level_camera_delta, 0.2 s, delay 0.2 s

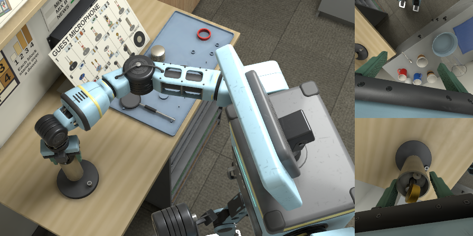R -352 1278 569, 0 100 1, 99 0 14, 66. L -2 1010 222, 0 100 0, 24 0 -97, 110. Base. Camera 1464, 1 87 49, 100 -1 0

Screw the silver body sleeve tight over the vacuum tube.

R500500501500399499500 L500500500 B500500500
